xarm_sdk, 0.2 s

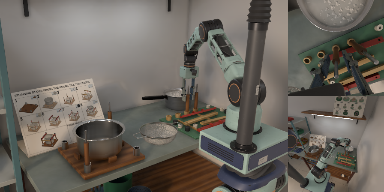R 602 -247 972, -1 0 -100, -14 -99 0, 41. Base. Camera -655 961 1551, 77 -55 -32, -58 -82 1
arm.set_servo_cartesian([601.6, -247.4, 971.8, 180.0, 0.3, -8.3])
arm.set_gripper_position(250)
base.move(0.0, 0.0, 0.0)

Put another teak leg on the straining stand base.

arm.set_servo_cartesian([601.5, -247.5, 963.3, 179.9, 0.2, -8.3])
